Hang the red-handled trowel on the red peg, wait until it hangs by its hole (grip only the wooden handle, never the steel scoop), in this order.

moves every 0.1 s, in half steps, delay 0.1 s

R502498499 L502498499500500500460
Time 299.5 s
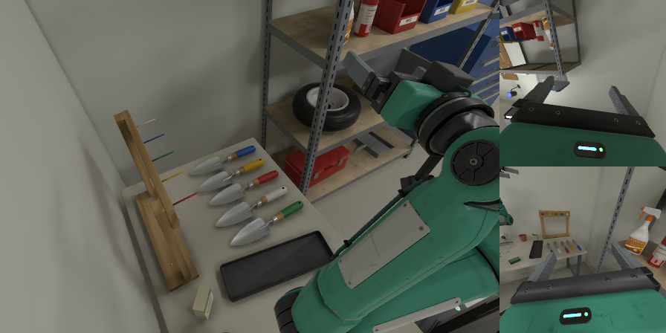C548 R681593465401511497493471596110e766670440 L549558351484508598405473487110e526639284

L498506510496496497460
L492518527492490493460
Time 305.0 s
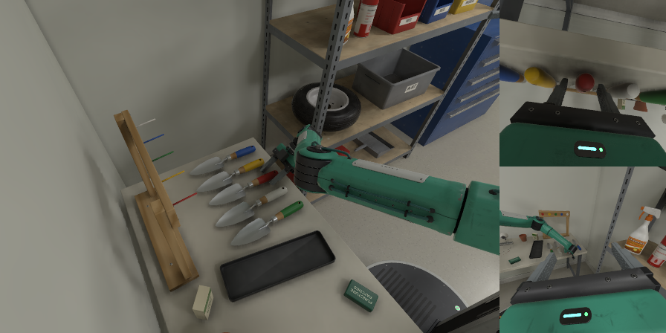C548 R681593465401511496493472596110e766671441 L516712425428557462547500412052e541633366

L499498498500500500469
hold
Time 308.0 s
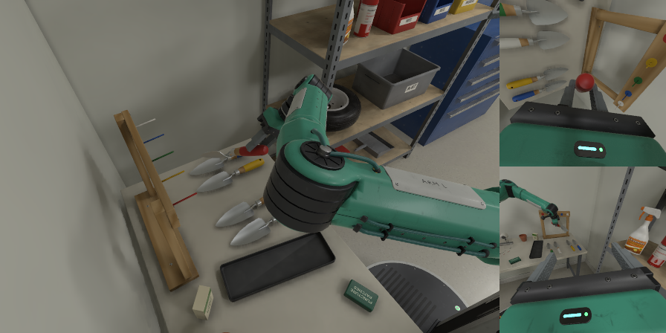C548 R681593465401511496493472596110e766671440 L501642391434574487431434472028e521579311

L466458432458554479500
L465462433458554479500
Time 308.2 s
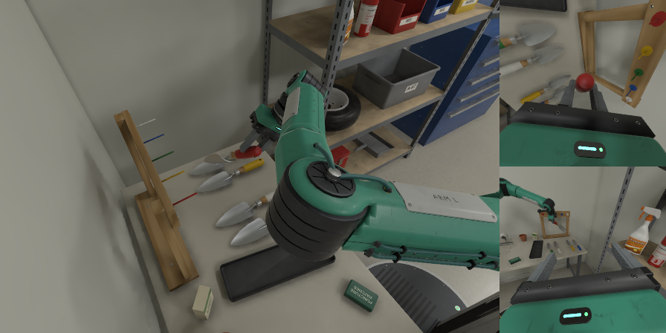C548 R681593465401511496493472596110e766671440 L498638384439578488422438497028e521578301

L462470432458554479500
L462476432458554479500
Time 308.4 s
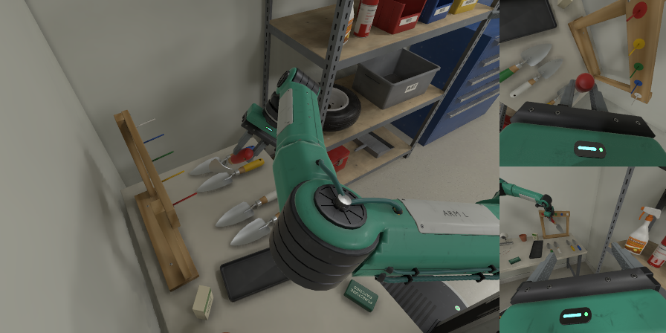C548 R681593465401511496493471596110e766671440 L494634377443581487419446522028e522578293

L462484432458554479500
L461488435458554479500
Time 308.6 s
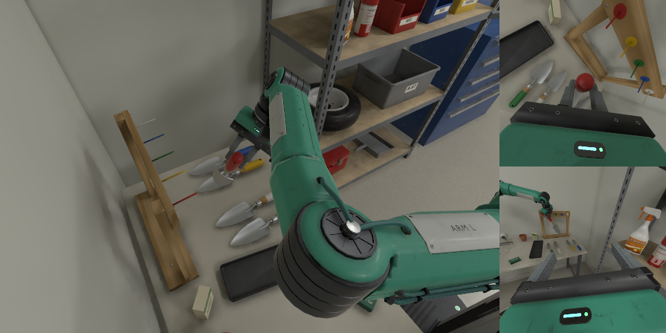C548 R681593465401511496493472596110e766671440 L490632370448584485421459545028e523579286

L462496441461550482500
L466502448464546483500
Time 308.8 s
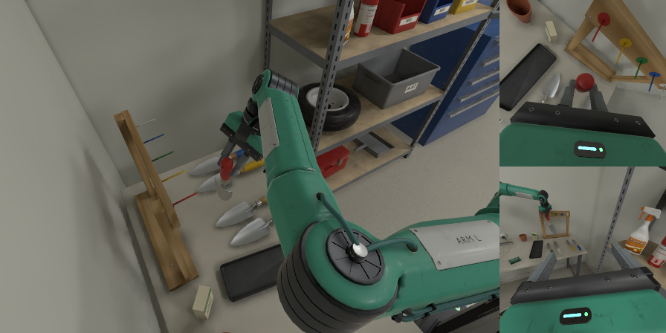C548 R681593465401511496493471596110e766671440 L485632363451585481429474565028e524580281

L472504456470538486500e505500484
L478504466478530489500
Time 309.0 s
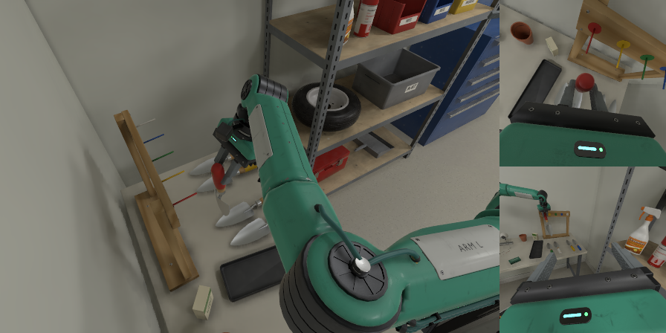C548 R681593465401511496493471596110e766671440 L482632358454586478439488578028e524582278

L485504476485520492500
L490502485488512495500
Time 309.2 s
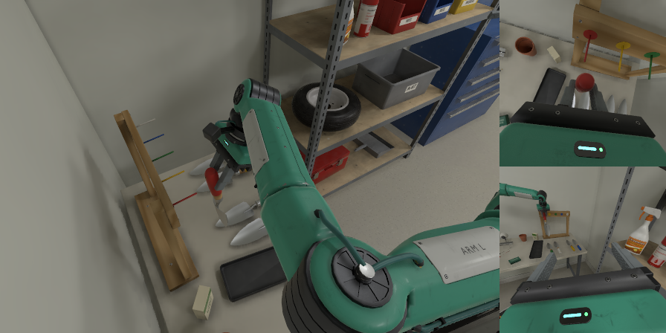C548 R681593465401511496493472596110e766671441 L479633355455586476446496584028e525581277

L496500493495506498500
hold
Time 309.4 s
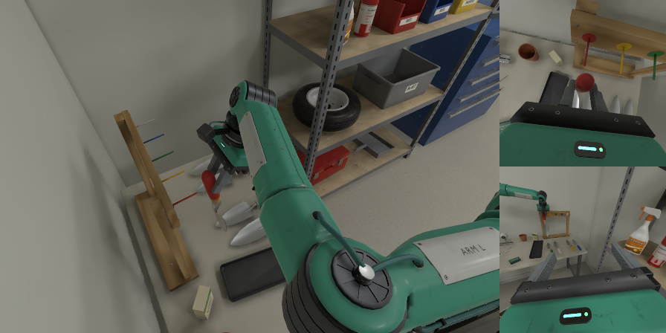C548 R681593465401511496493472596110e766670441 L478634353456586474450500586028e525582277

hold
hold
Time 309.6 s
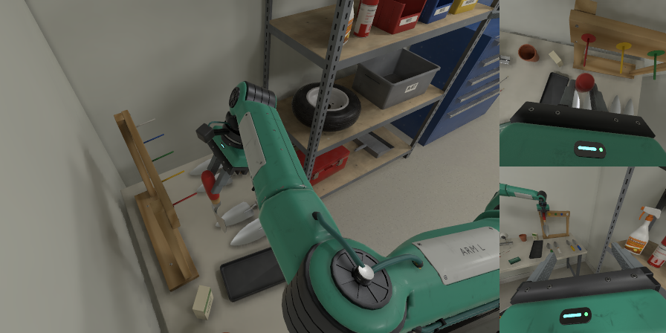C548 R681593465401511496493472596110e766670441 L478634353456586474450500586028e525582276

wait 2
L504498500
L504498500500502500500
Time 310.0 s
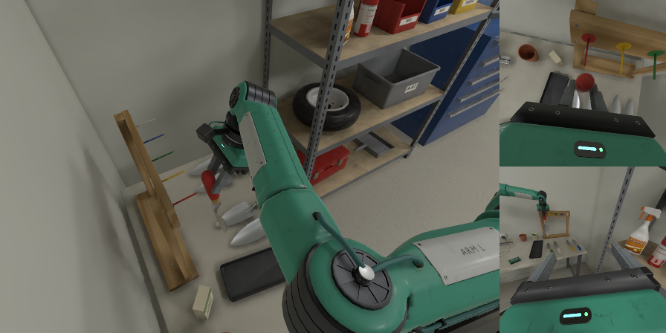C548 R681593465401511496493471596110e766670441 L478634353456586474450500586028e525582276

hold
hold
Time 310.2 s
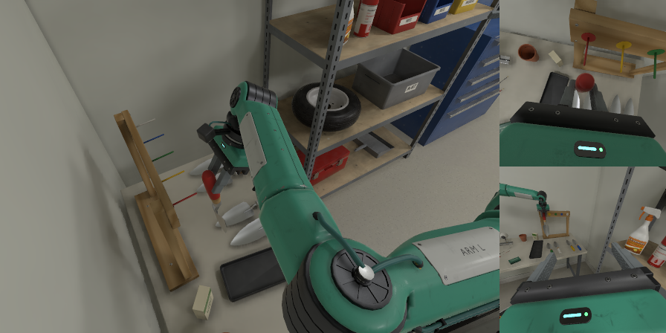C548 R681593465401511496493471596110e766670441 L478634354456586475450500587028e525582276

hold
L501500497
L500506496
L500508496
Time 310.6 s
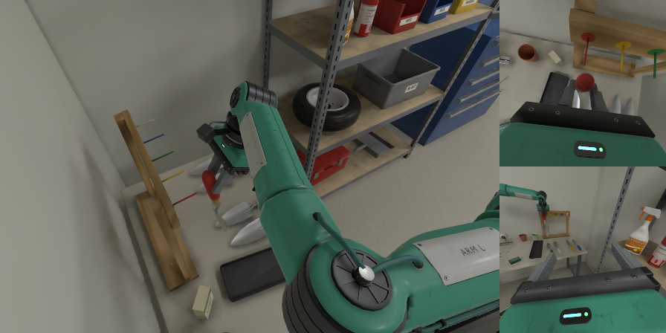C548 R681593465401511496493472596110e766670441 L478634353456586475450500587028e525582276

L500508496499500498500
L500508496
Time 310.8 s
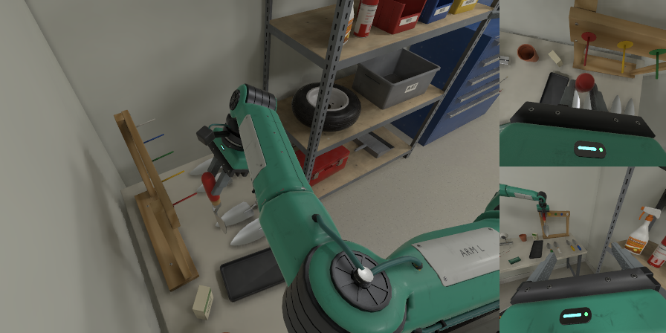C548 R681593465401511496493472596110e766671441 L478635353456586475450500587028e525583276

L500508496
L500508496
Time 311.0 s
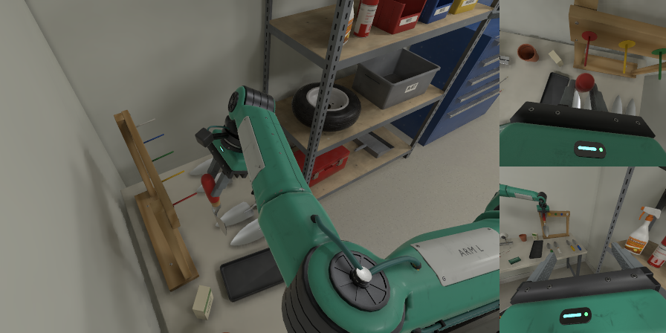C548 R681593465401511496493472596110e766670441 L478636353456586474450501587028e525583276

L500508496
L500508496
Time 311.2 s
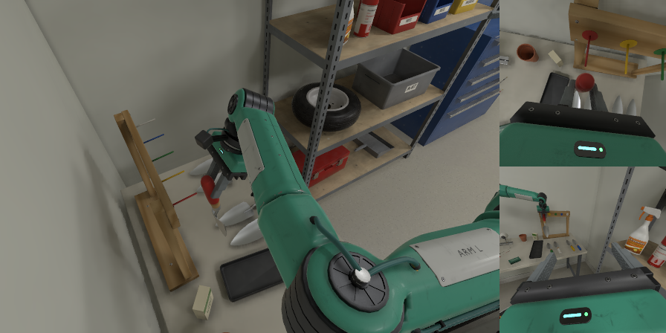C548 R681593465401511496493472596110e766670441 L477638352456586474450501587028e525584276

L499508494
L497506495
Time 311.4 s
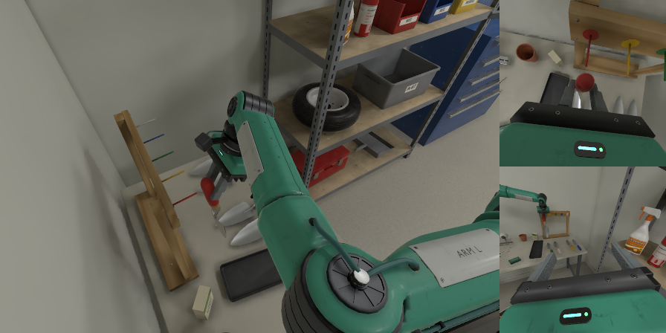C548 R681593465401511496493471596110e766670441 L477639352456586474450501587028e525584275

L497506495
L497506495500502500500
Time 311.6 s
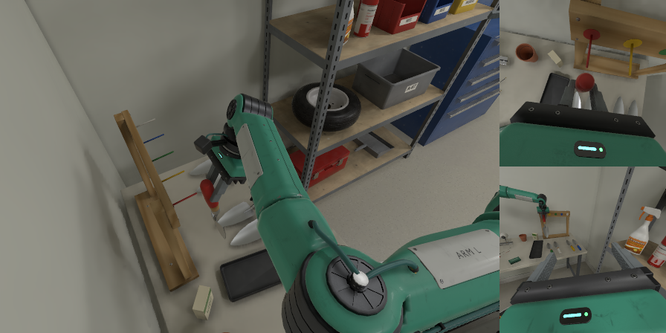C548 R681593465401511496493471596110e766670441 L477640352456586474450501587028e525584275

L495504494
L495502494
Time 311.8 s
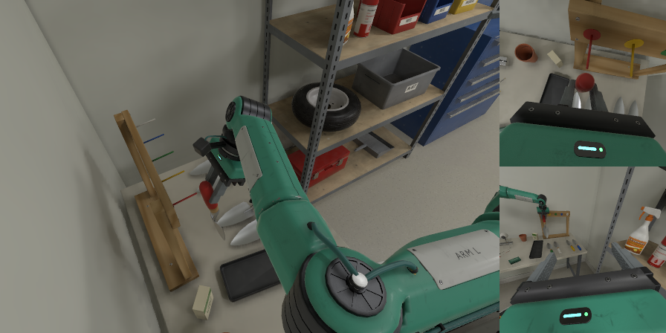C548 R681593465401511496493472596110e766670441 L476641351456586475451501587028e525585275

L495502494
L492500493
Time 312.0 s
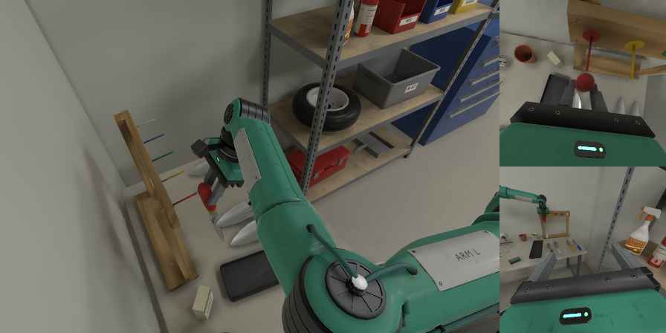C548 R681593465401511496493471596110e766670441 L475642351456586475451501587028e525585275

L492498493
L492498493
